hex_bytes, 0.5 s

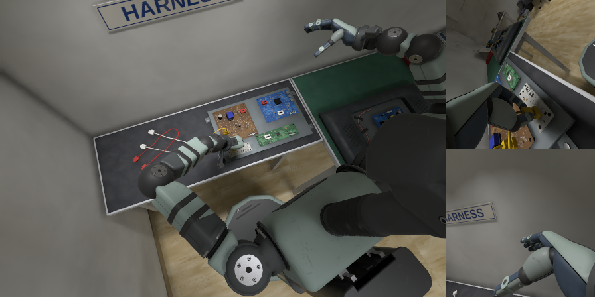R 277 528 550, -87 48 -12, -19 -9 98, 81, tips 13 -10 103, 18 89 104, 3 90 105, -11 90 102. L 59 937 349, -6 99 15, -95 0 -32, 4, tips 14 -27 104, 13 -49 105, 6 -38 52, -8 -36 47. Base. Camera 985, 1 94 35, 100 -1 0

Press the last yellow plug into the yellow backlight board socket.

7FE8007FE80080080000080080080080080080080080080080080080080782084B8098BD88CFFF800800800800800800800800800800800800800800800
